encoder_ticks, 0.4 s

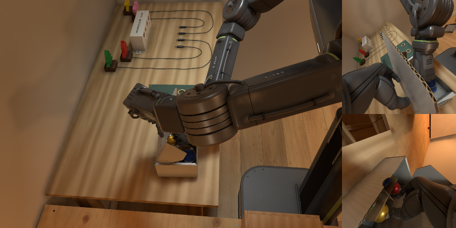R joints 45 13 -96 79 3 -45 8, 475 51 87, 57 -27 -78, 21 96 -19, 14, tips 12 21 104, 13 58 105, 5 36 62, -8 34 55, -18 33 50. L joints 84 22 -122 71 121 -43 -51, 518 88 187, -12 25 -96, -6 96 26, 25, tips 12 -13 104, 12 -66 105, 5 -37 62, -8 -34 56, -18 -33 50. Torso joints 933. Base. Camera 344 646 983, 15 -61 -78, -99 -12 -10
2556,2191,955,2947,2085,1535,2144,14,12,21,104,13,58,105,5,36,62,-8,34,55,-18,33,50,3000,2294,656,2853,3429,1556,1463,25,12,-13,104,12,-66,105,5,-37,62,-8,-34,56,-18,-33,50,933,0,0,2048

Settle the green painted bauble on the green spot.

2552,2224,1010,3008,2198,1500,2187,51,12,-5,104,13,84,105,5,37,62,-9,34,55,-17,33,50,3000,2294,656,2853,3429,1556,1463,25,12,-13,104,12,-65,105,5,-37,63,-8,-34,56,-18,-33,49,933,0,0,2048
